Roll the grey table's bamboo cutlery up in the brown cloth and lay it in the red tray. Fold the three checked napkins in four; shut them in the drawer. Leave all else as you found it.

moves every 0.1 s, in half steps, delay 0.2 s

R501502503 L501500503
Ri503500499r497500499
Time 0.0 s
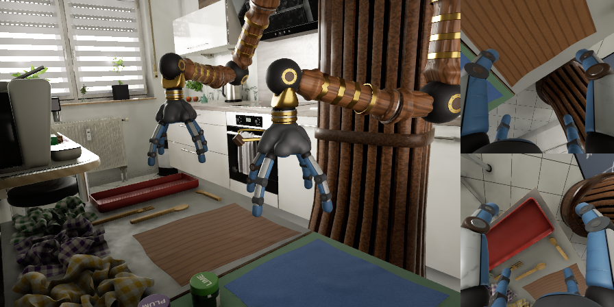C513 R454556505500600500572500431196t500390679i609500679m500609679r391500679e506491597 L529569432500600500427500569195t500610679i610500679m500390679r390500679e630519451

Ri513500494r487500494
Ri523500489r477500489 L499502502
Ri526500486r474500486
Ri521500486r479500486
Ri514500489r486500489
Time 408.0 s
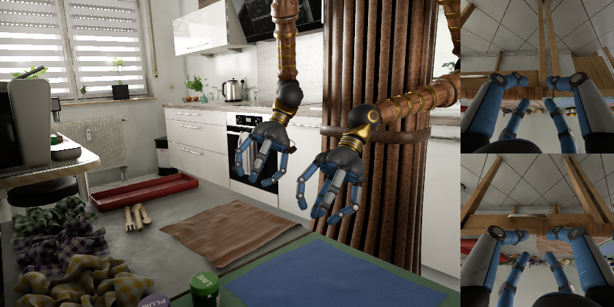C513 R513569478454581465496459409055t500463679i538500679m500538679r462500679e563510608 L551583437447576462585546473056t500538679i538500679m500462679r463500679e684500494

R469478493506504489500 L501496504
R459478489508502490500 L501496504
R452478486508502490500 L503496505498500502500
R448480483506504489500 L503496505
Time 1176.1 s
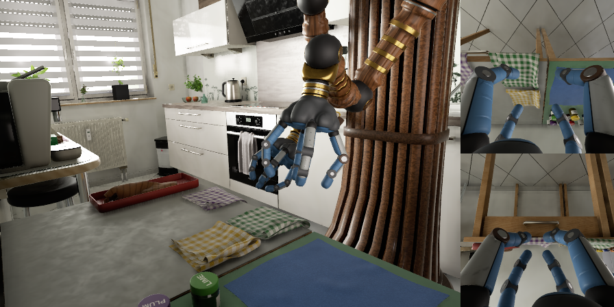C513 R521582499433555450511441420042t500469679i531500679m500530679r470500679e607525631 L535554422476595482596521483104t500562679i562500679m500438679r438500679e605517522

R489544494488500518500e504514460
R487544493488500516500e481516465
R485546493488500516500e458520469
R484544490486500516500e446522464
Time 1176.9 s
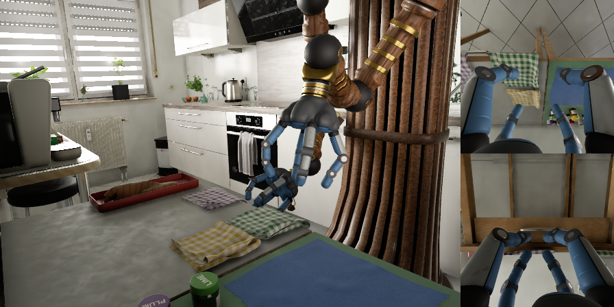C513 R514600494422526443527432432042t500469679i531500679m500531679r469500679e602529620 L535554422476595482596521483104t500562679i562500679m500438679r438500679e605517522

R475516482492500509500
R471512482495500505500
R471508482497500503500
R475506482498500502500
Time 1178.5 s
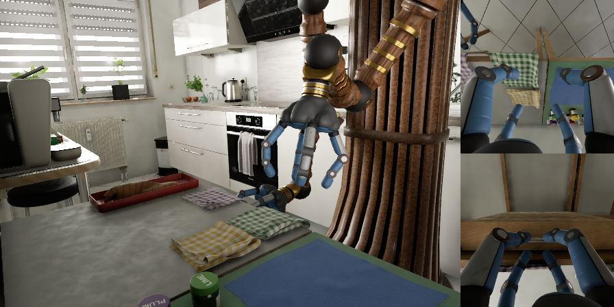C513 R502605485420509440537429440042t500469679i531500679m500531679r469500679e590534604 L535554422476595482596521483104t500562679i562500679m500438679r438500679e605517522

hold
R500502502
R496502499
R493500496
R493500496
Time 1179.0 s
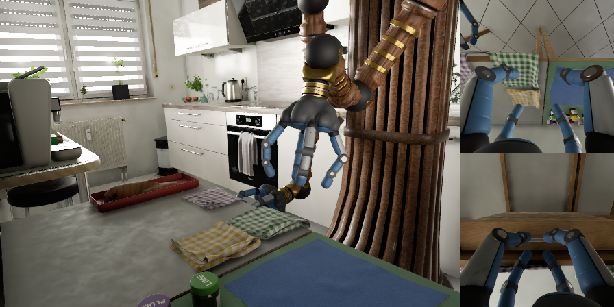C513 R502606484420509440537429440042t500469679i531500679m500531679r469500679e589534603 L535554422476595482596521483104t500562679i562500679m500438679r438500679e605517522

R493502496
R491502496
R491502496
R493502496
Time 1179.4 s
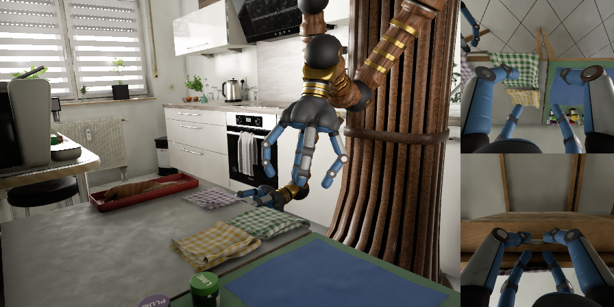C513 R500605483420509440537429440042t500469679i531500679m500531679r469500679e589534602 L535554422476595482596521483104t500562679i562500679m500438679r438500679e605517522

R493500494500500502500
R491500494
R491500496
R492502498
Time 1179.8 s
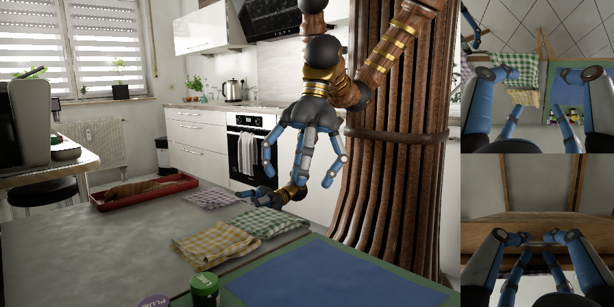C513 R498605481420508440538430440042t500469679i531500679m500531679r469500679e588535600 L535554422476595482596521483104t500562679i562500679m500438679r438500679e605517522

R493502496
R491500496
R491500494
R491500494
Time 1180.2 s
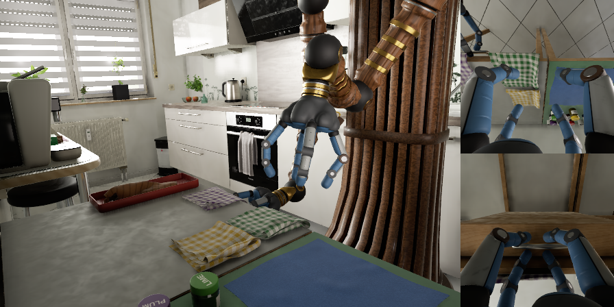C513 R496606480420508440538430440042t500469679i531500679m500531679r469500679e587535598 L535554422476595482596521483104t500562679i562500679m500438679r438500679e606517522

R493500496
R492502498
R493502496
hold
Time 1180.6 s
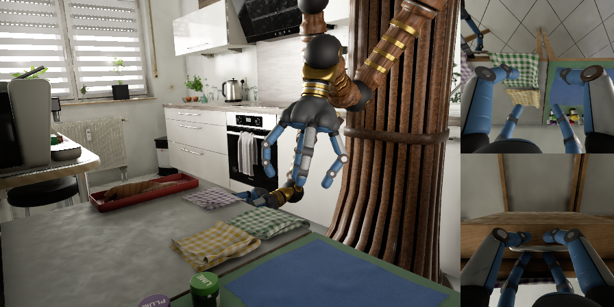C513 R494606478420508440538430440042t500469679i531500679m500531679r469500679e587535596 L535554422476595482596521483104t500562679i562500679m500438679r438500679e606517522

R498500502
R500500502
hold
hold
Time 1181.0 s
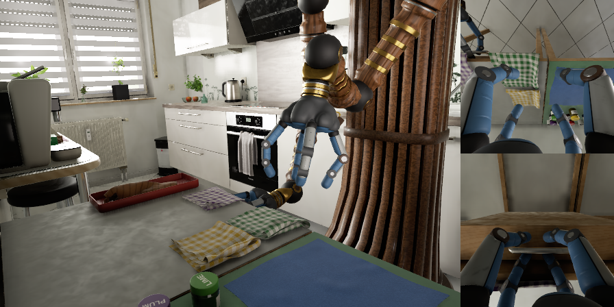C513 R493606478420508440538430440042t500469679i531500679m500531679r469500679e586535594 L535554422476595482596521483104t500562679i562500679m500438679r438500679e606517522

Rt500501499i499500499m500498499r502500499
Rt500506497i491500496m500491496r509500496
Rt500502500i498500500m500498500r502500500
Rt500503499i495500498m500495498r505500498
Rt500510495i486500493m500485493r515500493
Rt500501500i499500500m500499500r501500500
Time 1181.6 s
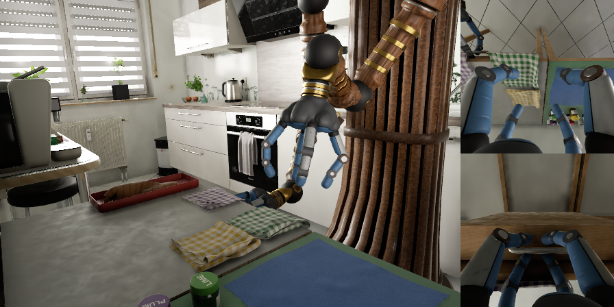C513 R493606478420508440538430440034t500472678i526500677m500526677r474500677e586535594 L535554422476595482596521483104t500562679i562500679m500438679r438500679e606517522

Rt500504498i494500497m500494497r506500497
Rt500507497i489500494m500489494r512500494
Rt500512494i483500491m500483491r517500491
Rt500515492i478500486m501478486r522500486
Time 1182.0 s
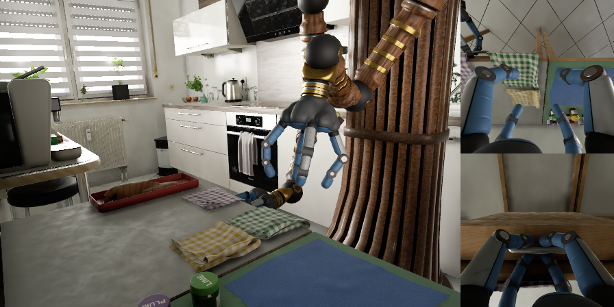C513 R493606478420508440538430440021t500478675i519500674m500518674r481500674e586535594 L535554422476595482596521483104t500562679i562500679m500438679r438500679e606517522

Rt500510494i483502489m502484490r516499489
Rt500507497i487502493m501487493r513500492
Rt500509495i485501490m498484490r516501490
Rt500510494i483501489m498483488r517501488
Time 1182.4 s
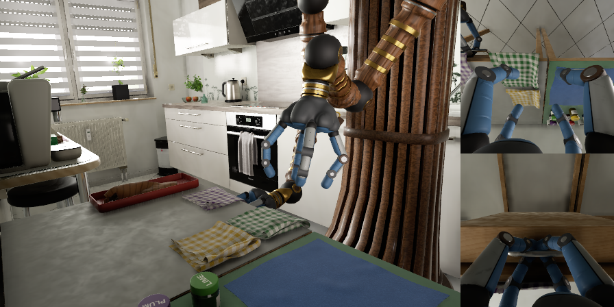C513 R492606477420508440538430440002t500487671i510499670m502509670r491499670e586535594 L535554422476595482596521483104t500562679i562500679m500438679r438500679e606517522

Rt500486507i510501508m498510508r490501508
Ri510500509r490501509
Rt500490506i510500507m498510507r490501507
Rt500508497i492500495m500491495r509501495
Rt500501501i501500501m500501501r499500501
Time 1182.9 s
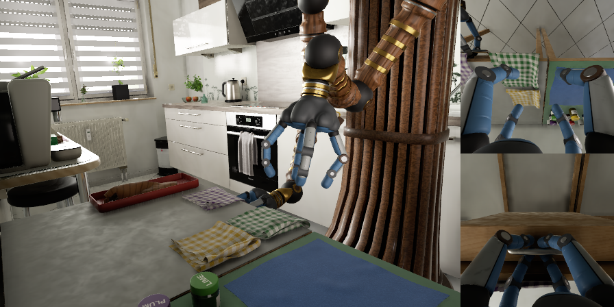C513 R493606478420508440538430440023t500475678i518500678m500518678r482500678e586535594 L535554422476595482596521483104t500562679i562500679m500438679r438500679e606517522

Rt500503501i504500502m500503502
hold
Rt500507496i490500494m500489494r510500494
Rt500502500i497500500m500498500r502500500
